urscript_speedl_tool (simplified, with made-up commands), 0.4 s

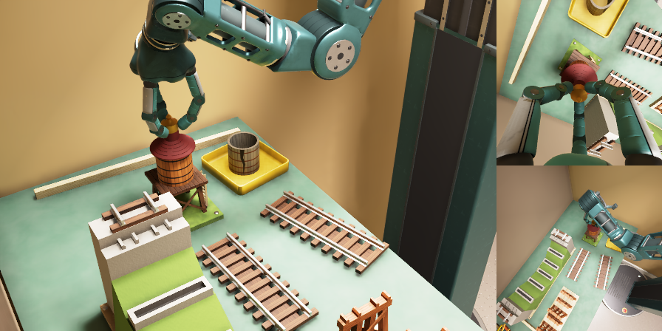R -141 532 840, 0 100 0, 57 0 -82, 24, tips 0 -20 152, 17 10 152, -19 11 153. Base. Camera 726, -1 60 80, 100 2 0

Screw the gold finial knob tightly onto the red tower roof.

speedl(in_tool([0.000, 0.000, 0.001, 0.00, 0.00, -1.33]), a=5)
rq_move(194)
set_thumb([0.000, -0.016, 0.002])
set_index([0.020, 0.009, 0.001])
set_middle([-0.014, 0.006, 0.001])
set_base([0.000, 0.000, 0.000])
